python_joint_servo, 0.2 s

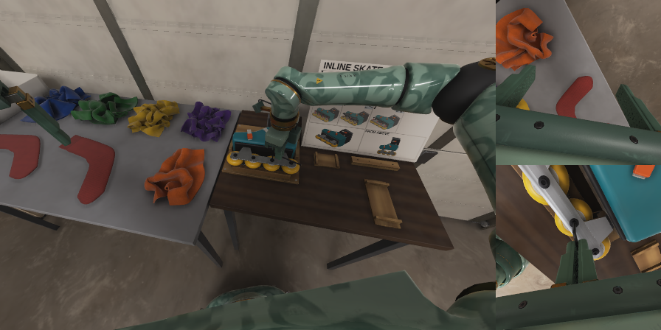R joints 100 35 -101 101 -123 100 -14, 491 -165 908, -1 -7 -100, 76 -65 4, 3. L joints 146 66 -116 118 155 -120 117, 398 320 1108, 0 0 -100, -45 89 0, 110. Torso joints 290. Base. Camera 159 -12 1317, 60 -10 -80, -16 -99 0
right.servo_j([1.754, 0.608, -1.764, 1.757, -2.147, 1.754, -0.251])
right.gripper.move(0.003)
left.servo_j([2.541, 1.154, -2.020, 2.052, 2.701, -2.100, 2.041])
left.gripper.move(0.110)
torso.move(0.290)
base.move(0.000, 0.000, 0.000)

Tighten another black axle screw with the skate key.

right.servo_j([1.696, 0.597, -1.689, 1.746, -2.180, 1.822, 0.225])
right.gripper.move(0.000)
